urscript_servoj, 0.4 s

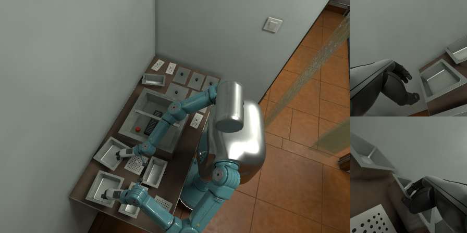R joints 62 -7 -91 51 -3 -53 89, 614 77 52, 38 4 -92, 92 10 38, 0, tips 25 48 119, 24 59 123, 4 51 116. L joints 39 50 -26 105 36 -67 31, 576 337 208, 20 0 -98, -98 0 -20, 41, tips 15 -19 124, 21 -75 126, 4 -75 125. Torso joints 335. Base. Camera 322 548 1426, -1 -52 -86, -99 -11 7
servoj([1.0905, -0.1156, -1.5845, 0.8984, -0.0603, -0.9231, 1.5558]) # right
rq_move(255) # right
set_thumb([0.025, 0.048, 0.119]) # right
set_index([0.024, 0.059, 0.123]) # right
set_middle([0.004, 0.051, 0.116]) # right
servoj([0.6771, 0.8698, -0.4508, 1.8306, 0.6258, -1.1714, 0.5333]) # left
rq_move(146) # left
set_thumb([0.015, -0.019, 0.124]) # left
set_index([0.021, -0.075, 0.126]) # left
set_middle([0.004, -0.075, 0.125]) # left
set_torso([0.335])
set_base([0.000, 0.000, 0.0000])

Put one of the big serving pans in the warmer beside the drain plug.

servoj([1.1208, -0.0469, -1.6343, 1.0330, -0.1200, -0.9367, 1.5947]) # right
set_thumb([0.015, 0.076, 0.100]) # right
set_index([0.020, 0.038, 0.112]) # right
set_middle([0.006, 0.038, 0.107]) # right
servoj([0.6757, 0.8699, -0.4508, 1.8312, 0.6250, -1.1706, 0.5340]) # left
set_index([0.021, -0.074, 0.125]) # left
set_base([0.000, 0.000, 0.0002])
